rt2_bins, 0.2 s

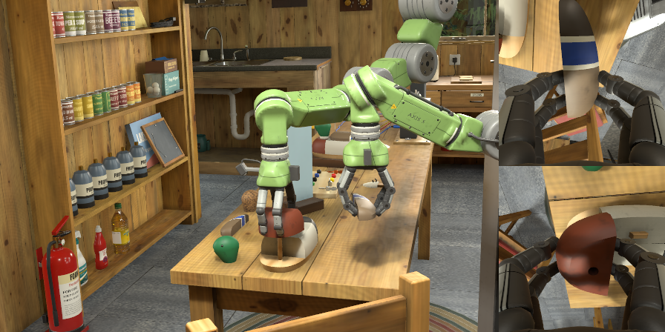R 593 -18 904, 0 0 -100, -65 -76 0, 54, tips 19 -35 146, 18 36 146, -18 35 146, -18 -35 146. L 438 99 951, 0 0 -100, -91 42 0, 35, tips 19 26 146, 18 -25 146, -18 -24 145, -18 25 146. Base. Camera 1131 1282 1375, -34 -91 -23, -93 35 -4

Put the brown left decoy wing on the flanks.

0 128 128 119 128 128 128 174 128 128 128 129 128 128 129 128 128 128 128 128 128 128 128 128 128 128 215 128 128 128 128 128 128 128 128 128 128 128 128 128 128 128
